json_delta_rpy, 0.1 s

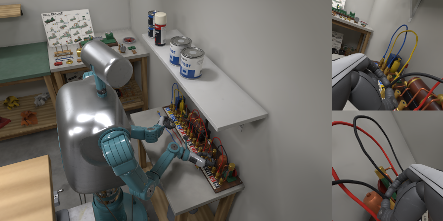R 560 -160 78, 95 3 -30, 4 -100 2, 0, tips 17 35 107, 19 55 108, 7 45 64. L 462 129 116, 91 0 -42, 0 -100 0, 0, tips 18 -36 106, 18 -56 108, 7 -45 64. Base. Camera -22 -838 1131, 31 70 -65, 92 -38 3

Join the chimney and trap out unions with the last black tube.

{"right": {"position": {"x": -0.7, "y": -0.2, "z": -1.7}, "rotation": {"roll": 0.8, "pitch": -1.3, "yaw": 0.0}}}
